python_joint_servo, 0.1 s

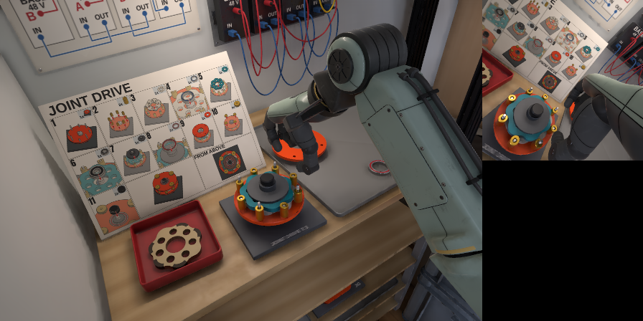R joints 4 -1 128 3 -88 -3, 536 -2 134, 3 0 -100, 100 0 3, 35, tips 20 19 134, 21 93 136, 8 52 90, -13 48 79. Torso joints 681. Base. Camera 155 265 504, 72 -31 -62, -48 -87 -11
arm.servo_j([0.068, -0.022, 2.228, 0.045, -1.529, -0.055])
arm.gripper.move(0.035)
arm.move_thumb(0.020, 0.019, 0.134)
arm.move_index(0.021, 0.093, 0.136)
arm.move_middle(0.008, 0.052, 0.090)
arm.move_ring(-0.013, 0.048, 0.079)
torso.move(0.681)
base.move(0.000, 0.000, 0.000)

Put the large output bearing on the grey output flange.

arm.servo_j([0.215, -0.024, 2.216, 0.137, -1.527, -0.175])
